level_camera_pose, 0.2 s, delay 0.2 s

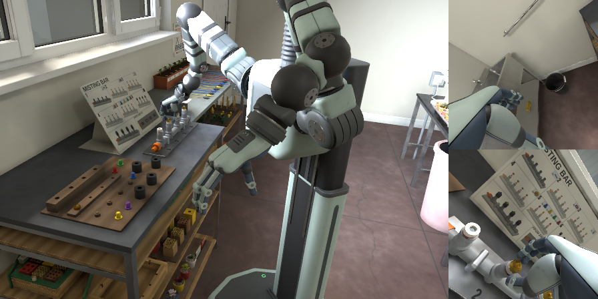R -209 552 1440, -1 100 1, -92 -2 39, 31, tips 13 18 104, 20 62 105, 5 61 105, -8 35 51. L 19 317 491, 0 100 0, 91 0 42, 81, tips 13 10 103, 18 -89 104, 3 -89 105, -11 -90 102. Base. Camera 662, 2 43 90, 100 -5 0
R448638610499600501408498539031t500500500i500500500m500500500r500500500 L505579373500600500591500542081t500500500i500500500m500500500r500500500 B500500500

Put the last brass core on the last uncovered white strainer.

R448635610499600501408498539034t500498500i500501500m500501501r500499504
